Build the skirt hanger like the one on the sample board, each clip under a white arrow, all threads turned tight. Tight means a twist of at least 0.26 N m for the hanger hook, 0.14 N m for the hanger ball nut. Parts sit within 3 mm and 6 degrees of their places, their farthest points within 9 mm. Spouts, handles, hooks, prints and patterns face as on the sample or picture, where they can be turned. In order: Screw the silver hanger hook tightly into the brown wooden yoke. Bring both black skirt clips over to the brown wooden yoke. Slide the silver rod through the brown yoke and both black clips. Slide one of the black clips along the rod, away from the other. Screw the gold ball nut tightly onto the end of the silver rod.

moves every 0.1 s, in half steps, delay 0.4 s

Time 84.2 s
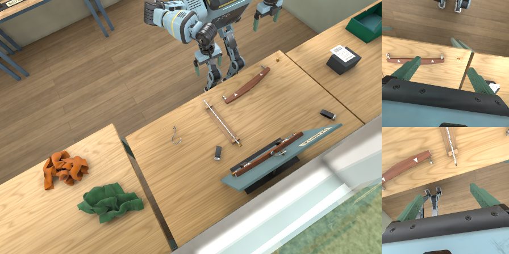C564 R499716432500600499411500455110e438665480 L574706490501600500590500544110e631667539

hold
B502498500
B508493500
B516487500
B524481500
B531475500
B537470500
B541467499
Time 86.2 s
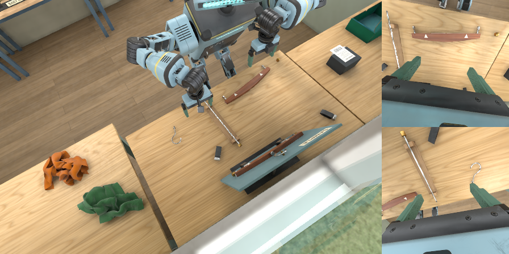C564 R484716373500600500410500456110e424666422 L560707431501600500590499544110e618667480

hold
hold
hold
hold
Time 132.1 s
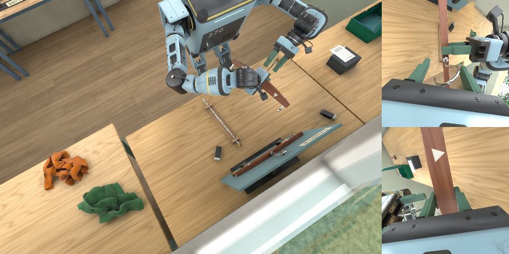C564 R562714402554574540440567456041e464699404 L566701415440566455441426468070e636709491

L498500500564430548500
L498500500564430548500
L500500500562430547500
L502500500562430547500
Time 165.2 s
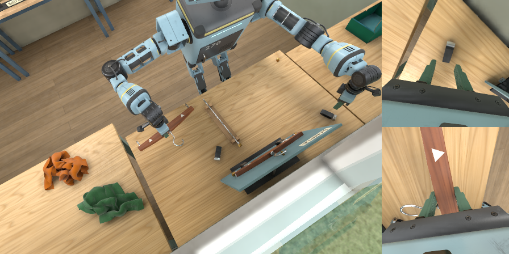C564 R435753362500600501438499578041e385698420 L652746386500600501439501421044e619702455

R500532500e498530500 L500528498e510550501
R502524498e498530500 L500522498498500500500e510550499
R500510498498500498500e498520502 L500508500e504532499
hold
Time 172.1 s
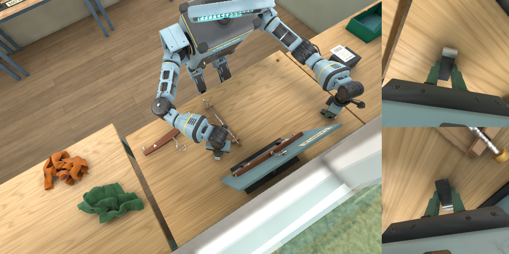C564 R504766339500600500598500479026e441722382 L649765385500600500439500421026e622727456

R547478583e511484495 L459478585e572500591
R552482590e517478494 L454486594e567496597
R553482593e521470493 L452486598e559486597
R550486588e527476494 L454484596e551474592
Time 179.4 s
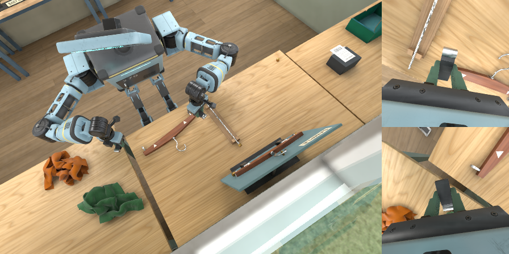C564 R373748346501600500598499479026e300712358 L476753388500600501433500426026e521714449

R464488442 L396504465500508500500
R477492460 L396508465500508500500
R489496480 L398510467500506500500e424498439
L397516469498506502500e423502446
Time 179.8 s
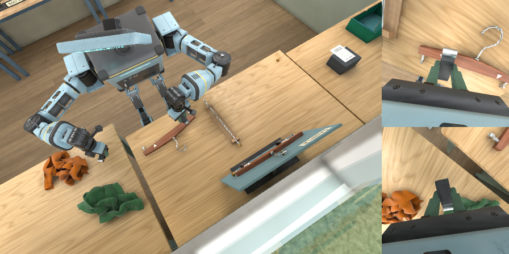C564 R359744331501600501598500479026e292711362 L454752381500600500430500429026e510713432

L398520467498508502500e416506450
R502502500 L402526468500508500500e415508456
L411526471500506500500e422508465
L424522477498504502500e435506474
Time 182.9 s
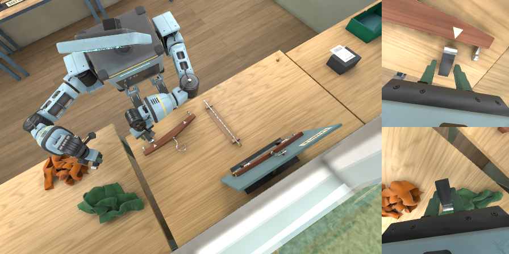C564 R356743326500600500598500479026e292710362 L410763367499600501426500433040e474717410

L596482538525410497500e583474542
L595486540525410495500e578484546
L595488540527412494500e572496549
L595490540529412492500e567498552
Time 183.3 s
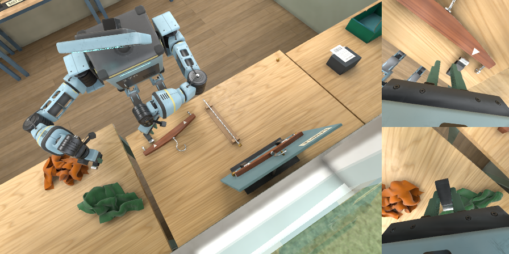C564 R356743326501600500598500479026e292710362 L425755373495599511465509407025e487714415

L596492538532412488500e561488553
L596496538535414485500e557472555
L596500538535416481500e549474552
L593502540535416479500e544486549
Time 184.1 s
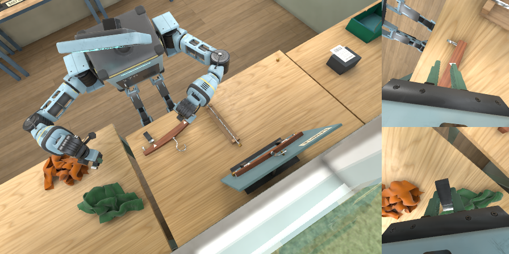C564 R356743326500600500598500479026e292710362 L466752390479591536580538453025e514707437

L586492535541432469500e512466526
L577492529536442473500e509478522
L557494522527456480500e508490517
L536496515518472484500e503490507
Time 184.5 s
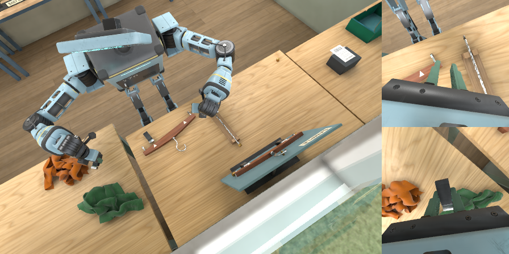C564 R356743326500600500598500479026e292710362 L486752398471583548596523517025e520702446

L517498507509486491500e500490502
hold
L500500500
hold
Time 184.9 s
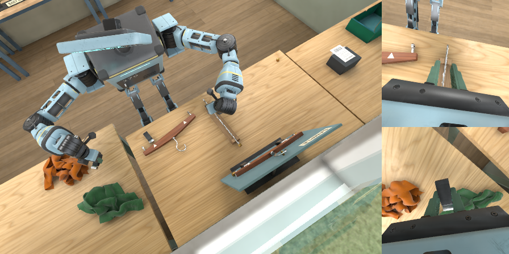C564 R356743326500600500598500479026e292710362 L499750403466577554586502552025e521698450

L500502500500500500494
L498506500
L496514499500502500500
L494526499
L494536499
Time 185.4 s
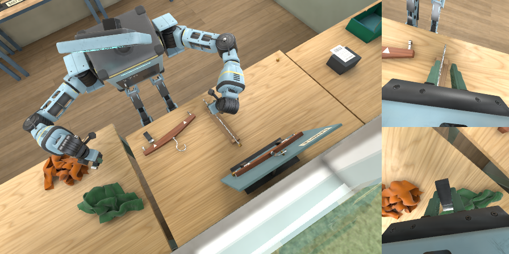C564 R356743326500600500598500479026e292710362 L499750403466577554584500553025e521698450

L494542499
L496544499500502500500
L498536500
L498528500
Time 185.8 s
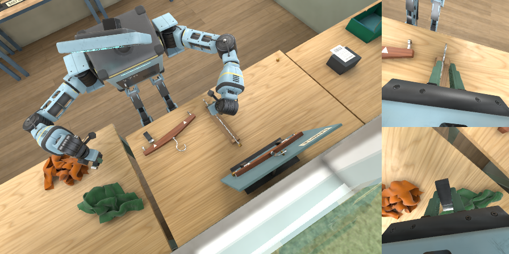C564 R356743326500600500598500479026e292710362 L498754403466577555585500553019e521700449

L500516500
L500508500
hold
L500502500500500500481
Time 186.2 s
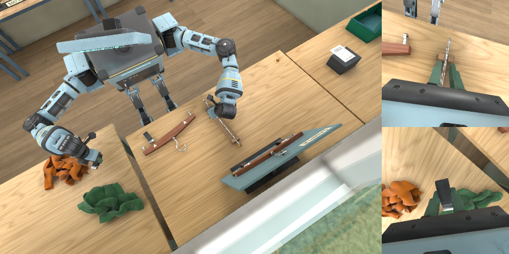C564 R356743326500600500598500479026e292710362 L498762403467577555585500552019e521704448

hold
L500500500
hold
hold
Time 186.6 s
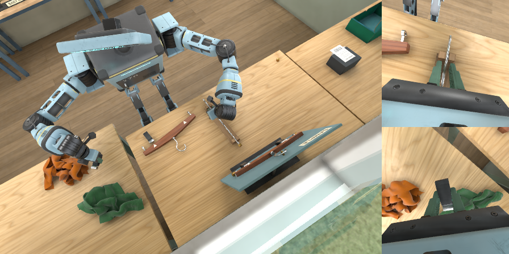C564 R356743326500600500598500479026e292710362 L498764403467577555585500552017e521705447

hold
L500490500
L500480500
L500464498e499474504
L500456498
L500460498498500500500
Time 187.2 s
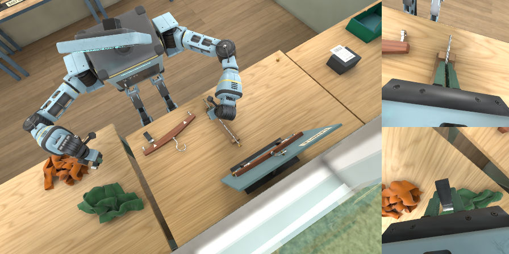C564 R356743326500600500598500479026e292710362 L498764403467576555585500552005e521705447

L500474500
L500486500
hold
hold
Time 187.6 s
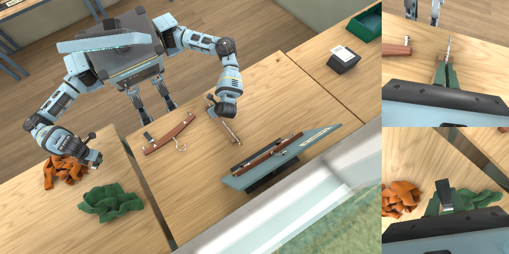C564 R356743326500600500598500479026e292710362 L498757403467576555585500552005e521700448

hold
R509494507500496500500 L495500503500492498500
R520488515500492500500 L487498508500482498500
R538478530500486500500e522484487 L476496515500466498500
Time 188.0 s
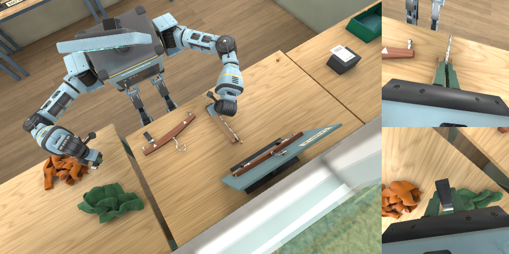C564 R356743326500600500598500479026e292710362 L498754403466577555585500552005e521699448

R553470542500482500500e529474484 L467496521498450498500
R569464552500476500500e537460481 L462496525499438496500
R578464562500472500500e548456479 L460494525501430496500
R584474565500470500500e554456477 L464494523501426496500
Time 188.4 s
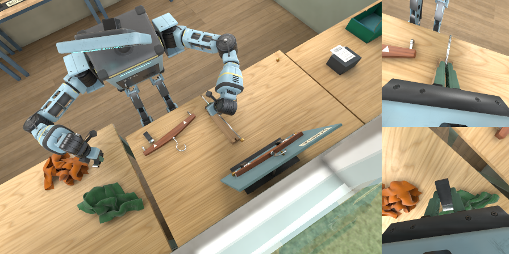C564 R360741329500600500599500485026e294709361 L495754404460577550577499563005e523699453

R585486567500468500500e562466479 L471496520499426494500e514498561
R585498567500468500500e570480480 L477496517499426494500
R583512567502468500500e574496476 L486498516499426494500
R586524565502470498500e578502479 L496496516497426493500
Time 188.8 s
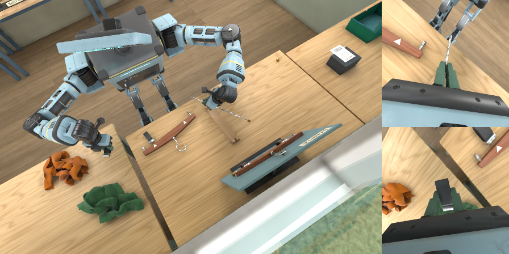C564 R376734341500600500600500504026e304700357 L486753410443578526538497593005e529699471

R582534562500470498500 L504498515497430493500
R578544560500470500500 L510502516499434494500
R576552559500472500500 L512508516499440494500
R573562557500474498500 L510524514499454494500
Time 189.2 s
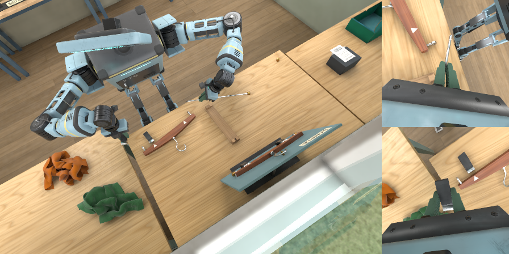C564 R394736356500600500596500528026e320698352 L483753413441581493484497599005e531699492

R569566554500474498500 L509534509501470496500
R564568550500476498500 L505540505502484498500
R557564542500480500500 L502538502
R544552535500484500500 L500528502
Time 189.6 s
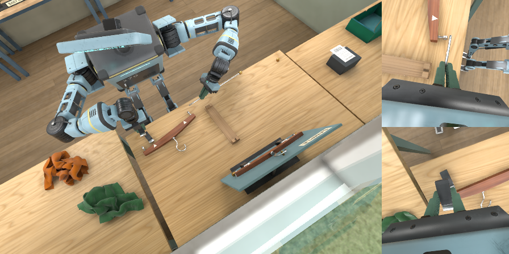C564 R411747368500600500588500547026e337702350 L485755416453582468443500582005e530705508

R533536525500488498500 L500516502
R516520512
R505506505
R500500500500500500500 L500500500
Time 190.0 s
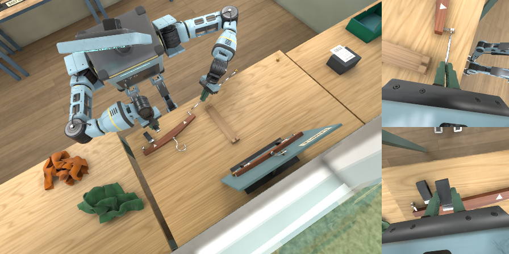C564 R423760378499600500580500560026e351709352 L486763417456583465438500578005e529707510

hold
hold
L498500500
L496502497
L493504495
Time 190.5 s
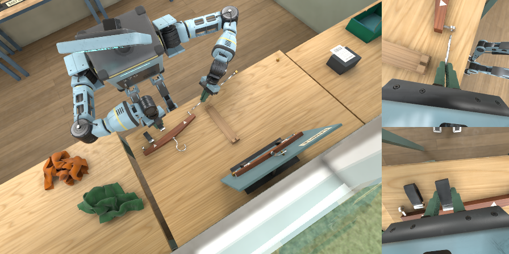C564 R425763379500600500578500562026e353711352 L486764417456583465438500578005e529707510

L491504495
L489504494
L489504492
L491504493500502498500
L495502495
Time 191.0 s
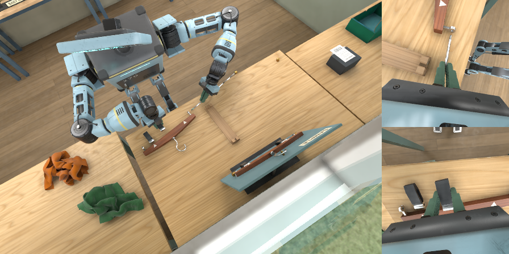C564 R425763379500600500578500562026e353711352 L485764416456583465438500578005e530707508

hold
hold
hold
L498498500
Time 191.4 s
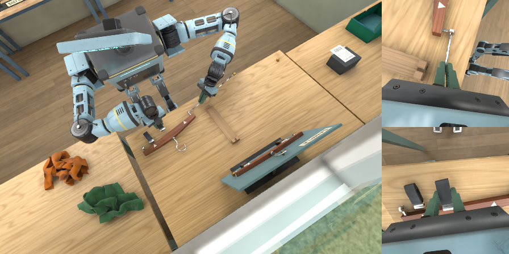C564 R425763379500600500578500562026e353711352 L482765415456583466439500579005e530706506

hold
L496500497
L495500495
L493500493
L491500493
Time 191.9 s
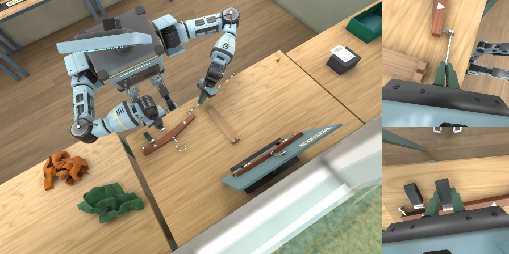C564 R425763379500600500578500562026e353711352 L482765414456583466438500579005e530706505

L491502493e504492488
L491502495e504492488
L493502495e502494488
L491502495500500500500e502498488
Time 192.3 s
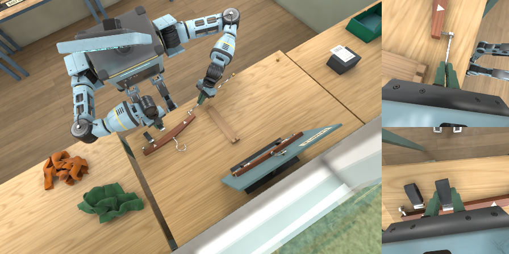C564 R425763379500600500578500562026e353711352 L481765413456583466438500579005e531705503

L493502493e501498490
L495502495e501496490
L496500497e501496492
L496500497e499498494
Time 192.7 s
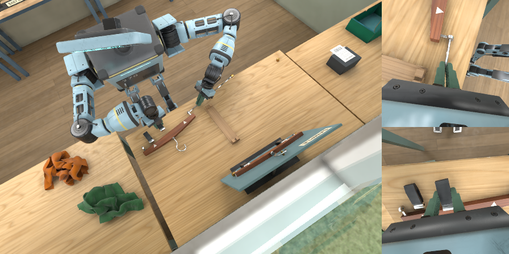C564 R425763379500600500578500562026e353711352 L479766412456583465438500579005e531704501

Le499500496
hold
R500498500
hold
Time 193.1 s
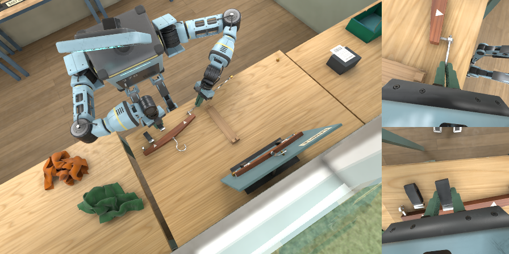C564 R425763379500600500578500562026e353711352 L478766411456583465438500579005e531704499

hold
hold
L498500500500500502500
L496502497497500504500
L497504495495498503500
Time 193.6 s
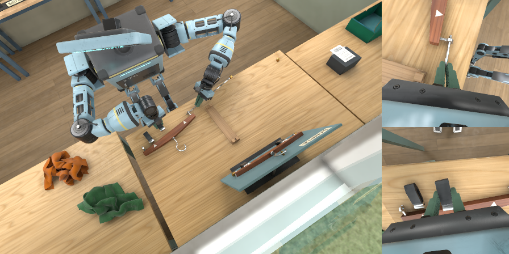C564 R425763379500600500578500562026e353711352 L477766411456583465438500579005e531704499

L495504495495498505500
L494504497495498507500
L494504497495500505500
L494504497495500505500
L496502497
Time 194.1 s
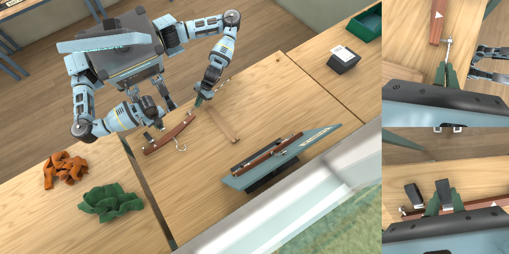C564 R425763379500600500578500562026e353711352 L477767410454581463438501578005e531705500

L498502498497500504524
hold
hold
hold
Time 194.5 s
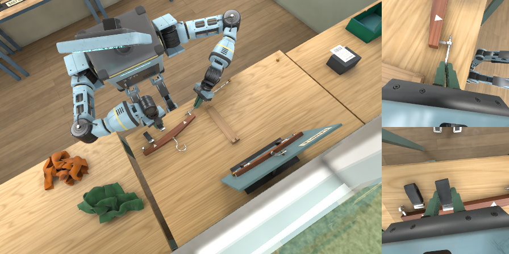C564 R425763379500600500578500562026e353711352 L475768409450577460437500578005e531706501

hold
hold
R504500503 L504498503
R511502508 L507496507
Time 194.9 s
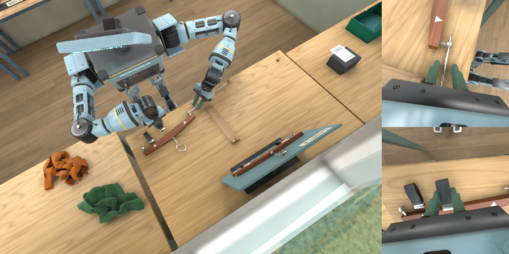C564 R425763379500600500578500562026e353711352 L475768409449576459438500578029e531706501

R520504515 L516492512
R527504522 L525488520
R534504527e541496512 L540488532
R538506530e546496515 L552490544502500498500
R540506532 L569494554
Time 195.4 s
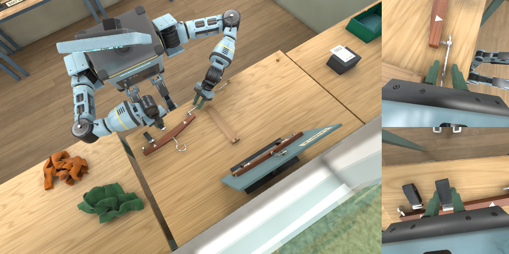C564 R427763381500600500578500562026e356711353 L477767411449576459438500578029e531707503

R540508532 L580496562
R540506532 L585498569
R538506530 L585498571e464526568
R536506527 L587498571502498500500e465528560
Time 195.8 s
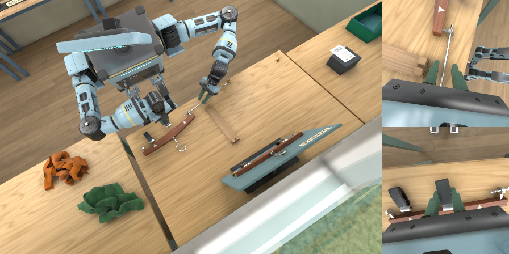C564 R435764387500600500578500562026e365711356 L488765419450576459438500578029e527710517

R531508525 L585498569e469526546
R525508520 L583500567502500498500
R520510515 L576502561
R514508512 L563504552
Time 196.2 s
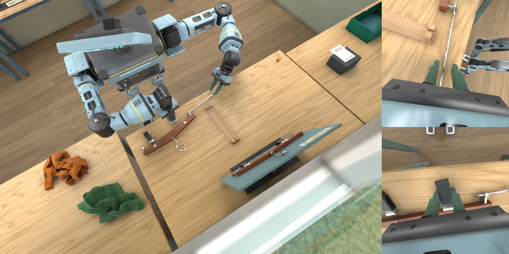C564 R443766393500600500578500562026e374712360 L506764434450576459437500578029e520715532

R511508510 L549506539
R507506505 L533506523
R506504503 L518506513
hold
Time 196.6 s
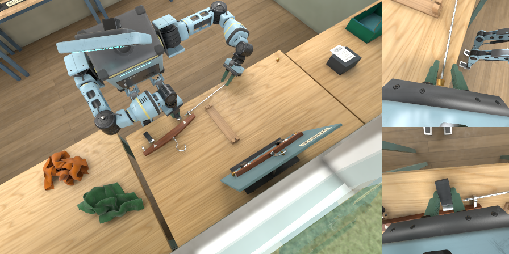C564 R448768397500600500578500562026e379713363 L522764447450576459437500578029e515717539

hold
L500500500
hold
L500500500500500500493
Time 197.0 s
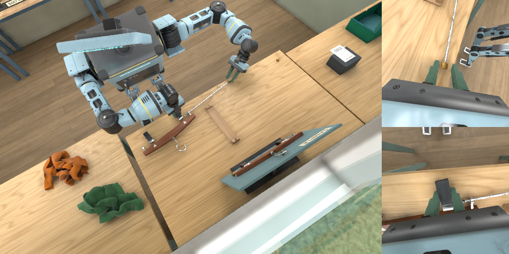C564 R449768398500600500578500562026e381713364 L527765451450577459437500578029e515717539

L500502500
R502502502 L500504498
R503504505 L500506498e500508498
R505506505 L498510498
R503506505 L500510498
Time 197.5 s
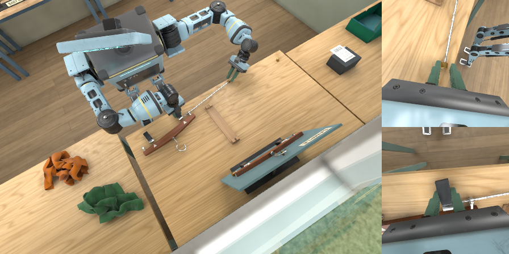C564 R449768398500600500578500562026e381713364 L527765451450577459437500578022e515717539

R504506503 L498510498
R502506502 L500508498
hold
L500502500
